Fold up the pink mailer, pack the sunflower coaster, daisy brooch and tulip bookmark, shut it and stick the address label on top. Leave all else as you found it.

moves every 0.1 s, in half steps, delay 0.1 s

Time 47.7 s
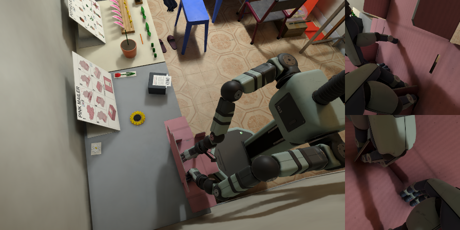C566 R534788310498600496405497468063t510502604i518578605m504578605r490578602e570686361 L535786282470593477526485405000t516468604i519457606m504459604r490461602e588681279

R517498510496486502500t503501500m500499500
R525478517495472502500t502507500i500496500m500497500
R531458526491466504500t500514500i500492500m500496500
R543452531489468505500t499499500i500499500m500499500
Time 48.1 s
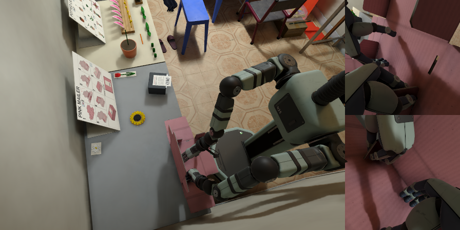C566 R536787311499600494409497458060t513504605i517577605m504577605r490576602e568682365 L535787282470593477526485405000t515468604i519457606m504458604r489461601e588681279

R567466538488480512500
R589484543488492516500
R601498545487500519500
R597506540486504522500
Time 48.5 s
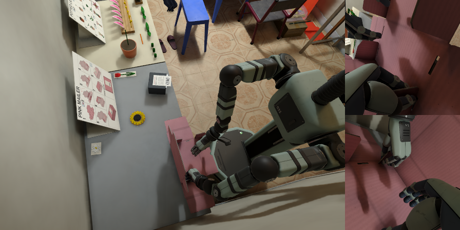C566 R552779320491598484418483446059t512504605i518575606m504575605r490576602e567672372 L535786282470592477526485405000t514468604i519457606m504458604r489461601e588681279

R571528527483504525500
R539548513482504528500
R508556503485504524500
R491550495490502517500
